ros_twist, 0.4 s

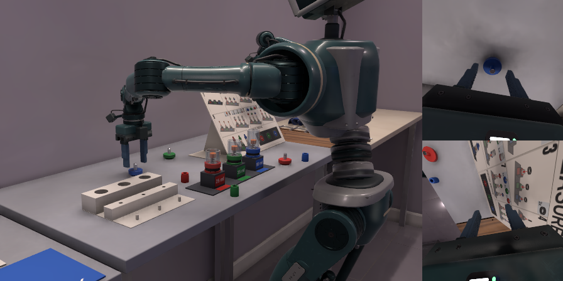R 420 -320 217, 0 0 -100, 100 1 0, 54. L 540 261 46, -1 0 -100, 0 -100 0, 62. Base. Camera -427 1144 406, 59 -78 -22, -80 -60 0

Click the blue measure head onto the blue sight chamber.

right_twist: {linear: {x: 0.000, y: 0.000, z: 0.000}, angular: {x: 0.00, y: 0.00, z: 0.00}}
right_gripper: {position: 0.054}
left_twist: {linear: {x: -0.001, y: 0.000, z: -0.059}, angular: {x: 0.00, y: -0.01, z: 0.00}}
left_gripper: {position: 0.062}
cmd_vel: {linear: {x: 0.000, y: 0.000}, angular: {z: 0.000}}
